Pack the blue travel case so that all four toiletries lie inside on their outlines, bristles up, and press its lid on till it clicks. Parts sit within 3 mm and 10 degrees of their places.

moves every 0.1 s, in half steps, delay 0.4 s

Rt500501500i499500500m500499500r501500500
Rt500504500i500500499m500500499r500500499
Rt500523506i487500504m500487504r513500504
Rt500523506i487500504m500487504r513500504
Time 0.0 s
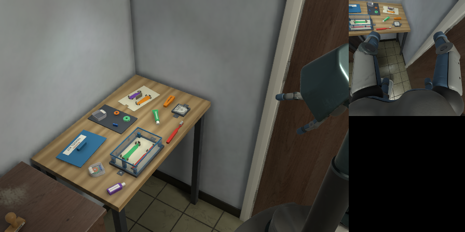C541 R609681472459565564590538520160t500407658i593500658m500593658r407500658e618641368

Rt500523504i487500504m500487504r513500504
Rt500524502i487500503m500487503r513500503
Rt500523501i487500503m500487503r513500503
Rt500523499i488500502m500487502r513500502
Rt500523497i491500501m500486502r514500502
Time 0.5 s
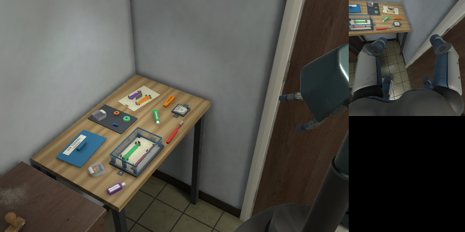C541 R609681472459565564590538520136t500427663i583500661m500583661r417500661e618641368

Rt500523495i494500500m500486501r514500501
Rt500519495i495500500m500486501r514500501
Ri495500500m500486500r514500500
Ri495500500m500487500r513500500
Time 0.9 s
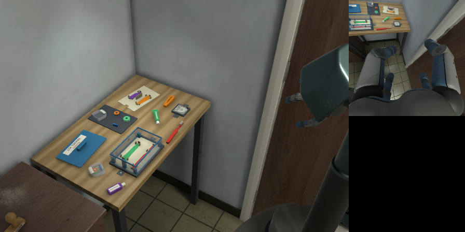C541 R609681472459565564590538520095t500455663i569500664m500569664r431500664e618641368

Rt500502499i496500499m500487499r513500499
Ri496500499m500487498r513500498
Ri496500499m500487498r513500498e490502506
Ri495500499m500487498r513500498e482506512
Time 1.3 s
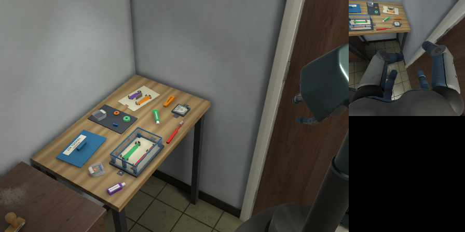C541 R609681472459565564590538520057t500477658i563500664m500553665r447500665e618641368

Ri495500499m500487497r513500497e480506514
Ri495500499m500489497r513500497
Ri495500499m500492497r513500496
Ri496500499m500494497r512500496
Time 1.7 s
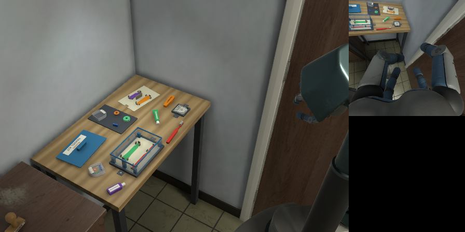C541 R609681472459565564590538520041t500478658i558500663m500538663r462500663e617641368

Ri496500498m500495497r512500495
Ri496500499r512500495
Ri496500498m500498499r512500494
Ri496500498r511500494 B501500501
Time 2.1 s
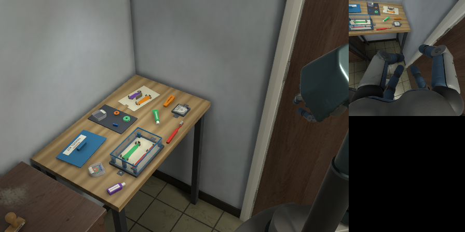C541 R609681472459565564590538520029t500478658i553500661m500526660r477500659e614642370

Ri496500498r511500493 B510500507
Ri496500498r511500493 B524500518
Ri497500499r510500493 B538501530
Rr510500492 B549502538
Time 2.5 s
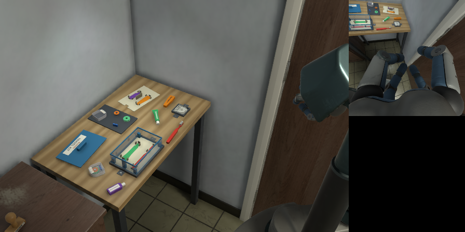C541 R609681472459565564590538520025t500478658i548500660m500522657r490500654e614642370

Rr510500492 B555502541
R496500502r509500492 B556502540
Rr509500491 B551502538
Rr509500491 B542501531
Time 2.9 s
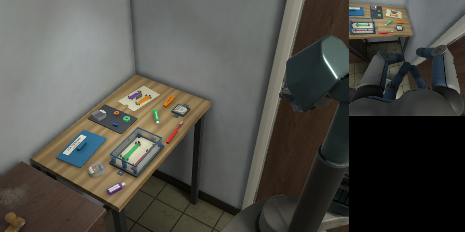C541 R596681482455565561589538526025t500478658i544500658m500522657r502500646e609642379

Rr508500491 B529501520
Rr508500491 B514500509
Rr506500492
R506498496r504500493
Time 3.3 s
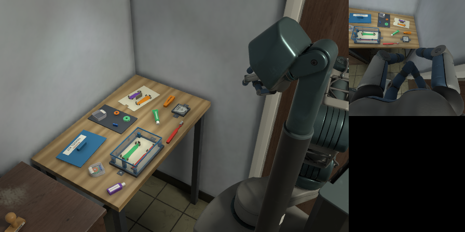C541 R567682502447565555585538537025t500478658i544500658m500522657r514500635e592642402

R502500500r502500495
Rr501500495
Rr501500496
Rr501500495
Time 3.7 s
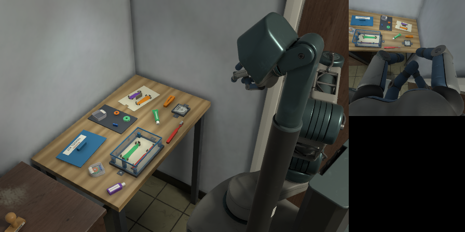C541 R563681504447565554584538538025t500478658i544500658m500522657r522500625e590642405

Rr501500495
Rr501500495
Rr501500495
Rr501500495
Rr500500496
R498502508500498498500r500500496
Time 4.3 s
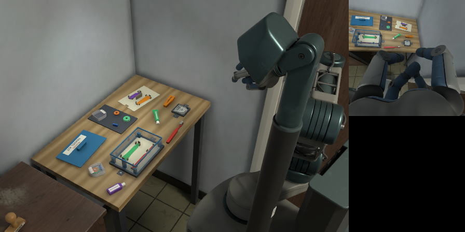C541 R563681504447565554584538538025t500478658i544500658m500522657r524500618e590642405

R494504524502492494500r500500496
R487508544504484488500r500500496e523484542
R477516564508478482500r500500496e531478560
R463524580510472476500r500500496e529476582
R447536593510466470500r500500496e519476604
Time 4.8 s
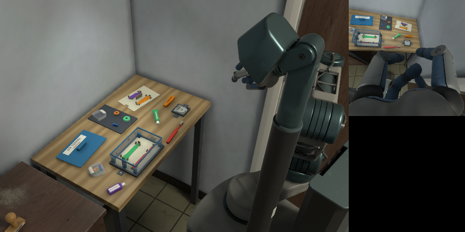C541 R563682506447566553584536540025t500478658i544500658m500522657r524500611e591641407

R427550599512460464500r500500496e506478622
R405564599513454460500r500500496e486484634
R385576592515448456500r500500496e462492641
R371584578515444452500r499500496e436500637
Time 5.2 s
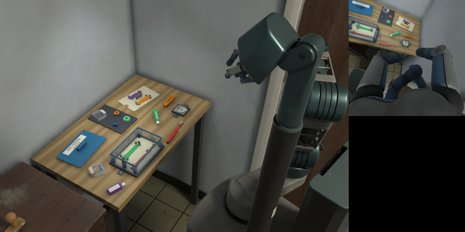C541 R557686519447571547580523555025t500478658i544500658m500522657r524500607e595637418

R361590560515444452500r499500496e414506625
R357592540517444452500r499500497e395514609
R362588520517444454500r500500498e387520587
R374578504515448458500e387524563
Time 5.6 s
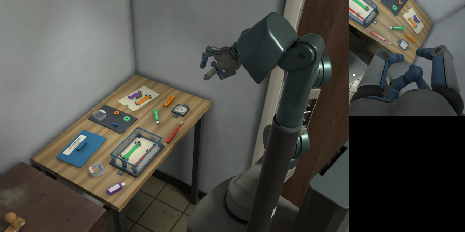C541 R537700539455582536558496581025t500478658i544500658m500522657r524500602e593634447

R392568493516456464500e397524543
R412556487514464470500e412522527
R438538485510474478500
R464522488506484488500
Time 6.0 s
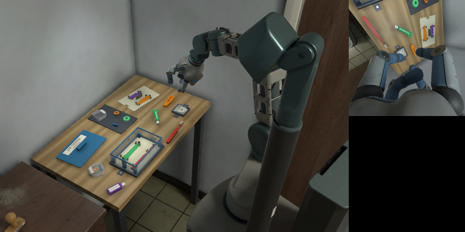C541 R507721546473592529511473596025t500478658i543500658m500522657r524500599e567638474

R486510496
R498502500502498498500
R500500500
R500500498500500500500
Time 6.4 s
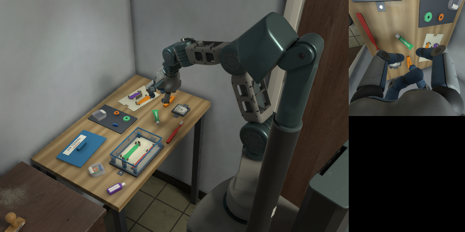C541 R493730544483594530488467594025t500478658i543500658m500522657r524500599e554641478

hold
R500504502498500500500
R496516506492500496500
R494532510484500492500
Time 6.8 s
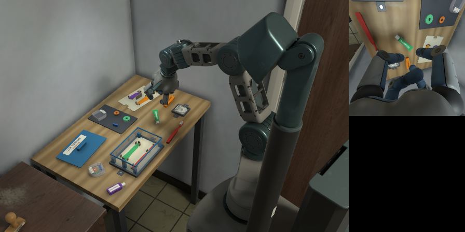C541 R492730544483594531485466593025t500478658i543500658m500522657r524500599e552642478

R492552516476500486500
R490566520470500484500
R488572520468500482500
R492562514472500484500
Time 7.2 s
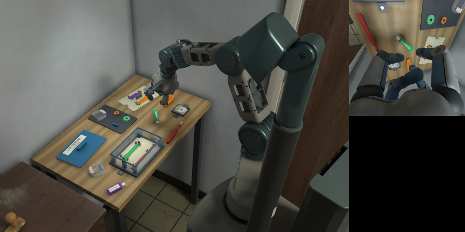C541 R492733544485595527485470594025t500478658i543500658m500522657r524500599e551642479

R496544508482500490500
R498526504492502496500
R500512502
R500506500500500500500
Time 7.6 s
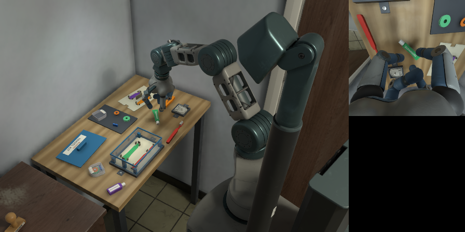C541 R491746547496600506483493598025t500478658i543500658m500522657r524500599e539652492

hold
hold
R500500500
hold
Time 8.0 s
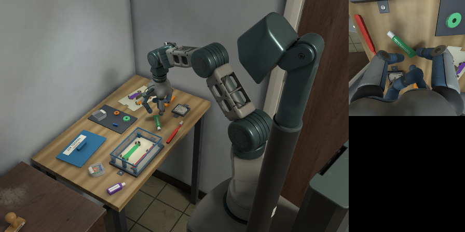C541 R490751548500600500483500599025t500478658i543500658m500522657r524500599e534658498

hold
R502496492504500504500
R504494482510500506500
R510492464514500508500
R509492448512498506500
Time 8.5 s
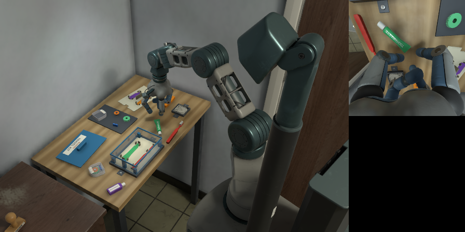C541 R490752548500600500483500599025t500478658i543500658m500522657r524500599e534658498

R511496440502498502500
R511502444492500496500
R507506460488500492500e502502494
R504504478488500492500
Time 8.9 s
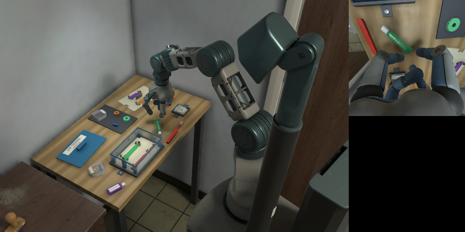C541 R491751543495600507483492598025t500478658i543500658m500522657r524500599e538653493

R502502490
R500502496494500498500
hold
R500500500
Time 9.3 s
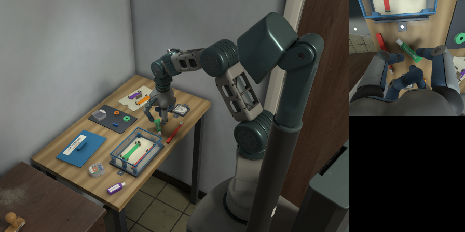C541 R494751532499600502483497598025t500478658i543500658m500522657r524500599e540650488

hold
hold
hold
R502508498
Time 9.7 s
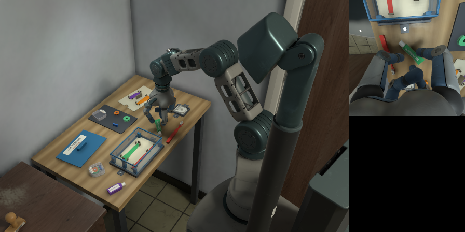C541 R494751532499600500483500598025t500478658i543500658m500522657r524500599e540651489

R502518496
R502530496
R500536496
R500536498
R500530500
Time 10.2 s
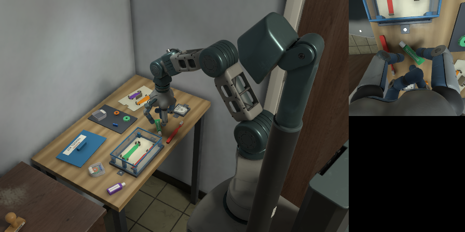C541 R494752531500600500483500598025t500478658i543500658m500522657r524500599e540651489

R500520500
R500510500
hold
R500504500
